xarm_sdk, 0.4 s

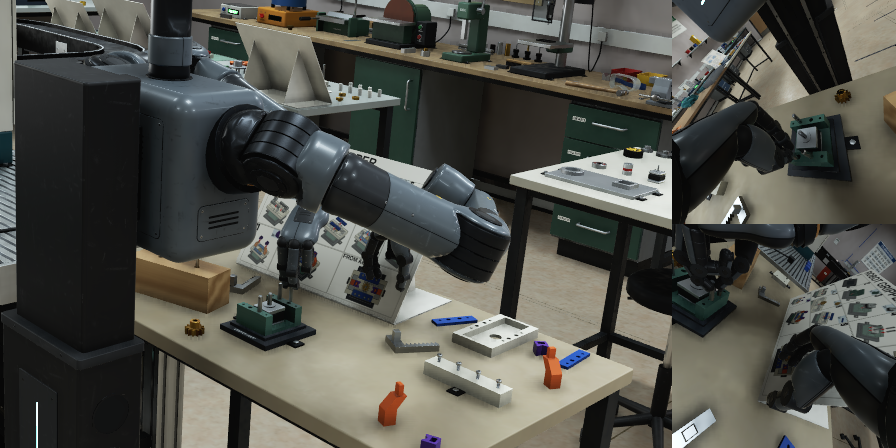R 497 -90 90, 0 0 -100, 8 100 0, 53, tips 17 12 124, 27 81 125, 6 81 125, -13 40 67. L 329 -9 96, -1 -2 -100, 87 50 -2, 0, tips 17 -40 123, 24 -52 125, 6 -54 124, -13 -42 58. Base. Camera -892 -1221 734, 71 64 -29, 69 -72 8
right.set_servo_cartesian([497.4, -90.1, 90.0, -179.8, -0.2, 175.5])
right.set_gripper_position(465)
right.move_thumb(16.8, 12.1, 123.6)
right.move_index(26.7, 81.0, 124.8)
right.move_middle(5.6, 81.2, 124.9)
right.move_ring(-13.1, 40.4, 66.6)
left.set_servo_cartesian([329.0, -8.8, 95.5, -179.0, 0.9, 120.0])
left.set_gripper_position(0)
left.move_thumb(17.2, -40.3, 122.7)
left.move_index(23.9, -52.1, 124.5)
left.move_middle(5.6, -54.1, 124.2)
left.move_ring(-13.4, -41.6, 58.3)
base.move(0.0, 0.0, 0.0)

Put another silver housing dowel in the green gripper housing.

right.set_servo_cartesian([497.3, -89.9, 90.0, -179.8, -0.1, 175.5])
right.set_gripper_position(467)
right.move_thumb(16.8, 11.8, 123.6)
right.move_index(26.6, 80.3, 124.8)
right.move_middle(5.6, 80.3, 124.9)
right.move_ring(-13.3, 40.5, 65.8)
left.set_servo_cartesian([329.1, -11.6, 93.1, -179.0, 0.9, 120.0])
left.move_thumb(17.7, -44.5, 121.7)
left.move_index(24.0, -49.9, 123.6)
left.move_middle(5.6, -52.0, 123.2)
left.move_ring(-13.4, -41.7, 58.2)
